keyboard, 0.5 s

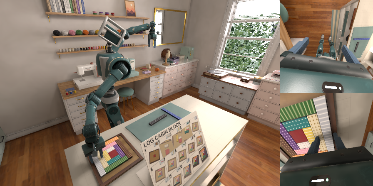R -250 663 488, 0 100 0, -79 0 -62, 45. L 130 170 1474, 0 100 0, 41 0 -91, 110. Base. Camera 1555, 0 45 89, 100 0 0

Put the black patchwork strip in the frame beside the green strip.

R> d79 r19 w75 q18
